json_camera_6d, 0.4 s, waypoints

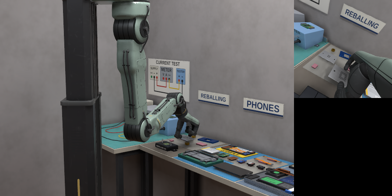R 198 207 2102, -11 94 32, 83 -9 56, 28, tips 22 24 129, 22 88 131, 8 53 78, -13 51 69. Base. Camera 578, -1 -99 -16
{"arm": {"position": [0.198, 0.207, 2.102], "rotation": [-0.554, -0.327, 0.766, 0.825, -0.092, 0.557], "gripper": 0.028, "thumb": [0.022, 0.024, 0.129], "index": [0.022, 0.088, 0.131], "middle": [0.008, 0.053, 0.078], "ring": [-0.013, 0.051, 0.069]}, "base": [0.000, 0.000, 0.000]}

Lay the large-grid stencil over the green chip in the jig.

{"arm": {"position": [0.119, 0.208, 2.081], "rotation": [-0.554, -0.295, 0.779, 0.827, -0.087, 0.555], "gripper": 0.013, "thumb": [0.022, 0.028, 0.128], "index": [0.023, 0.083, 0.129], "middle": [0.008, 0.053, 0.078], "ring": [-0.013, 0.051, 0.069]}, "base": [0.000, 0.000, 0.000]}
